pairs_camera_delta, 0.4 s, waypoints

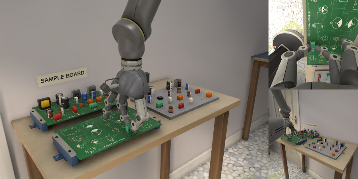R -11 103 731, -2 93 38, -62 -30 72, 8, tips 0 -18 175, 30 95 176, 0 13 178, -30 94 176. Base. Camera 404, -2 -94 -34

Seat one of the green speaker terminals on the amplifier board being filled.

position x=+1 y=+4 z=+2 rotation rx=+0.2 ry=-0.1 rz=+0.2 grip=-8 thumb thumb_x=+0 thumb_y=+7 thumb_z=-3 index index_x=+0 index_y=+0 index_z=+0 middle middle_x=+0 middle_y=-12 middle_z=-5 ring ring_x=+0 ring_y=+0 ring_z=+0 | base forward=+0 left=+0 turn_left=+0.0
